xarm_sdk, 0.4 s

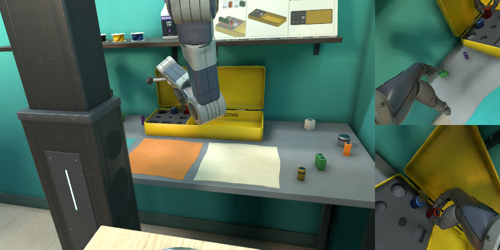R 544 -35 87, 11 -19 -98, 99 8 10, 18, tips 14 28 124, 23 60 125, 6 62 125, -10 43 56, -22 42 51. L 448 314 117, 0 0 -100, -96 27 0, 96, tips 15 12 123, 21 -106 124, 4 -106 125, -13 -107 122, -28 -104 102. Base. Camera -551 -370 480, 88 27 -39, 26 -96 -6
right.set_servo_cartesian([543.7, -35.3, 87.0, 174.4, 11.6, 93.6])
right.set_gripper_position(158)
right.move_thumb(14.5, 28.3, 124.5)
right.move_index(23.5, 60.4, 124.9)
right.move_middle(5.5, 62.0, 124.7)
right.move_ring(-9.7, 42.9, 55.8)
right.move_little(-21.9, 42.1, 50.8)
left.set_servo_cartesian([447.5, 314.4, 116.8, 179.9, -0.2, -105.6])
left.set_gripper_position(850)
left.move_thumb(15.0, 12.0, 123.1)
left.move_index(21.1, -105.7, 124.2)
left.move_middle(4.0, -106.2, 125.3)
left.move_ring(-12.5, -106.9, 121.5)
left.move_little(-28.1, -104.4, 102.2)
base.move(0.0, 0.0, 0.0)

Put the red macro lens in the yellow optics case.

right.set_servo_cartesian([543.2, -34.4, 83.3, 174.1, 10.6, 93.5])
right.set_gripper_position(26)
right.move_thumb(14.7, 46.8, 118.8)
right.move_index(22.1, 54.3, 122.9)
right.move_middle(5.4, 51.7, 120.4)
right.move_ring(-9.8, 43.1, 55.6)
right.move_little(-21.6, 42.1, 50.8)
base.move(0.0, 0.1, 0.0)
